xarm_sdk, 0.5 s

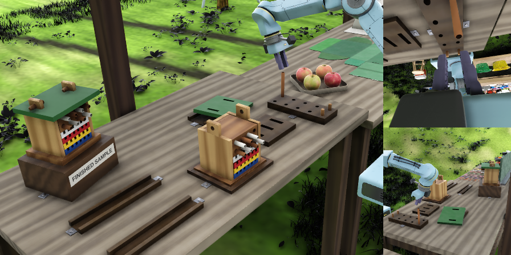R 602 11 160, -37 0 -93, 0 -100 -1, 19. Base. Camera -295 1334 771, 64 -60 -47, -71 -70 -8
arm.set_servo_cartesian([601.8, 10.8, 159.9, -179.6, 22.0, 0.2])
arm.set_gripper_position(223)
base.move(0.0, 0.0, 0.0)

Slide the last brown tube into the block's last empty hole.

arm.set_servo_cartesian([611.9, -4.1, 146.0, -179.7, 25.2, 0.3])
base.move(0.1, 0.2, 0.0)
